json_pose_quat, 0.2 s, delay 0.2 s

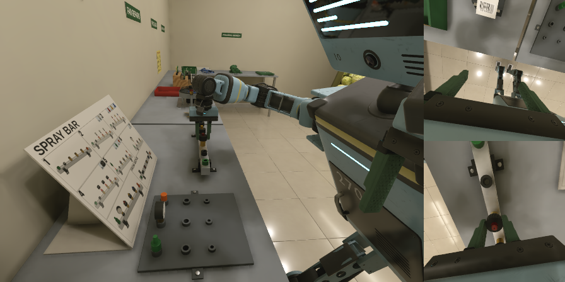R 465 -442 953, -1 0 -100, 100 3 -1, 33. L 316 245 1148, 0 0 -100, 0 -100 0, 110. Base. Camera 521 351 1303, -11 -90 -42, -99 10 4
{"right": {"position": [0.465, -0.442, 0.953], "rotation": [0.003, -0.696, -0.718, 0.001], "gripper": 0.033}, "left": {"position": [0.316, 0.245, 1.148], "rotation": [0.002, -1.000, -0.001, 0.002], "gripper": 0.110}, "base": [0.000, 0.000, 0.000]}

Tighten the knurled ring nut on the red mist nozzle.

{"right": {"rotation": [0.002, -0.936, -0.353, 0.002], "gripper": 0.027}, "left": {"position": [0.316, 0.245, 1.147]}}
